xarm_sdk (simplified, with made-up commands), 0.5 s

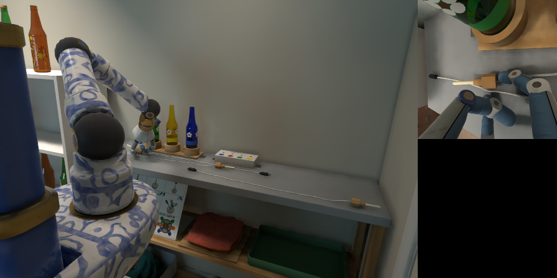R 550 257 28, 32 48 -81, -45 -68 -58, 40, tips 0 28 102, 24 14 146, -24 14 146. Base. Camera -408 -462 424, 89 36 -28, 38 -92 2
arm.set_servo_cartesian([549.7, 256.7, 28.4, -144.4, -0.1, -33.5])
arm.set_gripper_position(241)
arm.move_thumb(0.0, 28.2, 102.3)
arm.move_index(24.4, 13.7, 146.4)
arm.move_middle(-24.1, 14.4, 146.4)
base.move(0.0, 0.0, 0.0)

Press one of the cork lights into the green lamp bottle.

arm.set_servo_cartesian([539.8, 253.6, 44.9, -142.1, -0.8, -29.6])
arm.set_gripper_position(243)
arm.move_thumb(0.0, 28.2, 101.5)
arm.move_index(24.4, 14.1, 146.3)
arm.move_middle(-24.0, 14.1, 146.1)
